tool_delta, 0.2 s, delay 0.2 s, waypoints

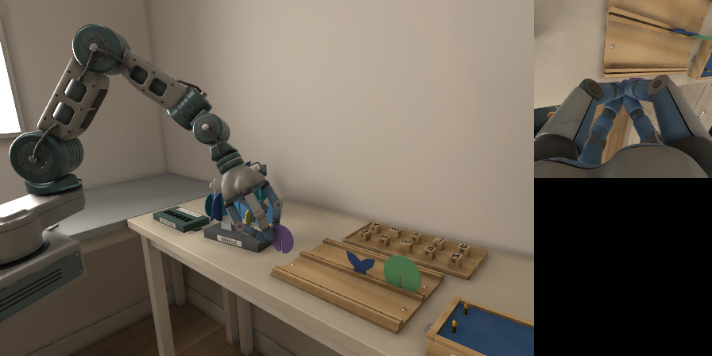R -15 293 695, 44 85 -30, 9 -38 -92, 2, tips 0 -9 158, 13 0 158, 0 12 158, -12 0 158. Base. Camera 383, -1 24 97, 100 6 0

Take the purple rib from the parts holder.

R487489464514512469498t500504497i493500497m500494497r505500497 B500500500
